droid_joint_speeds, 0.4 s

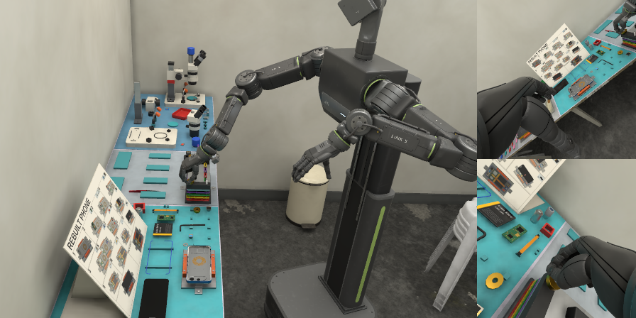R joints 65 29 -100 73 30 -52 87, 613 -163 103, 1 1 -100, 98 -22 1, 0, tips 21 42 100, 20 47 105, 6 50 106, -8 36 47, -18 35 42. L joints 129 101 -121 138 75 -67 26, 387 323 386, 0 0 -100, -97 25 0, 81, tips 13 10 103, 18 -89 104, 3 -90 105, -11 -90 102, -24 -88 86. Torso joints 867. Base. Camera 991 1235 1016, -33 -81 -48, -94 34 7

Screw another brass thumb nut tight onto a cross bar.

[-0.01, 0.03, 0.00, 0.05, 0.00, -0.04, 0.02, 0.54, -0.009, -0.108, 0.026, 0.007, 0.070, 0.017, 0.001, 0.075, 0.018, 0.000, -0.003, 0.016, 0.002, -0.006, 0.017, 0.00, 0.00, 0.00, 0.01, 0.00, 0.00, 0.01, 0.00, 0.000, 0.000, 0.000, 0.000, 0.000, 0.000, 0.000, 0.000, 0.000, 0.000, 0.000, 0.000, 0.000, 0.000, 0.000, 0.000, 0.000, 0.000, 0.002]
